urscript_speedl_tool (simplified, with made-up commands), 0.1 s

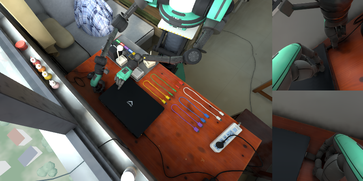R -272 879 390, 24 92 -32, -78 -1 -62, 0, tips 16 39 105, 19 54 108, 7 45 63, -11 43 56, -22 42 51. L -149 843 435, -32 90 -31, 63 44 63, 0, tips 14 -56 121, 24 -45 119, 4 -44 118, -13 -52 122, -28 -89 109. Base. Camera 878, -3 91 41, 100 3 0

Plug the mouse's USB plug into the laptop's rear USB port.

right: speedl(in_tool([0.000, 0.000, 0.000, 0.00, 0.00, 0.00]), a=5)
right: rq_move(255)
right: set_thumb([0.000, 0.000, 0.000])
right: set_index([0.000, 0.000, 0.000])
right: set_middle([0.000, 0.000, 0.000])
right: set_ring([0.000, 0.000, 0.000])
right: set_little([0.000, 0.000, 0.000])
left: speedl(in_tool([0.000, 0.000, 0.000, 0.00, 0.00, 0.00]), a=5)
left: rq_move(255)
left: set_thumb([0.000, 0.000, 0.000])
left: set_index([0.000, 0.000, 0.000])
left: set_middle([0.000, 0.000, 0.000])
left: set_ring([0.000, 0.000, 0.000])
left: set_little([0.000, 0.000, 0.000])
set_base([0.000, 0.000, 0.00])
